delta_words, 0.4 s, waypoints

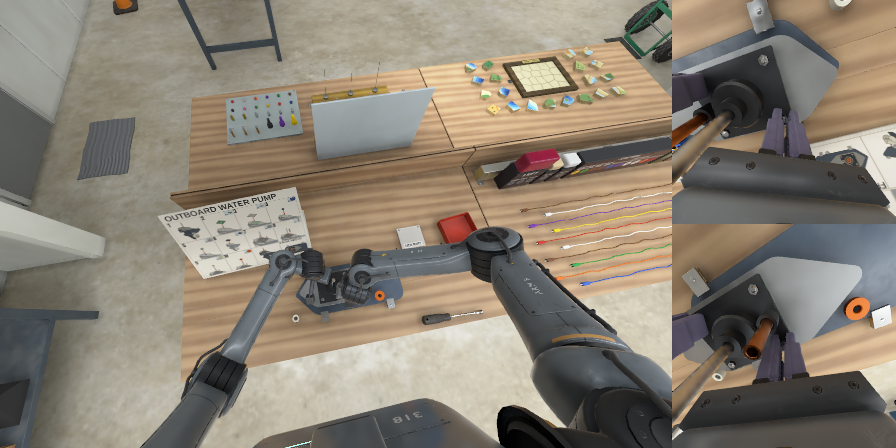R 45 885 79, -4 100 3, 99 5 -10, 9. L -61 885 136, 4 100 -2, -95 5 29, 9. Base. Head -12 69. Camera 967, 0 93 36, 100 0 0

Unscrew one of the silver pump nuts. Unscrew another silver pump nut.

R right 1 down 1 tipaway 2 ccw 35 tipright 1 open 15 L down 1 tipnear 2 ccw 35 tipleft 1 open 15 B500500500
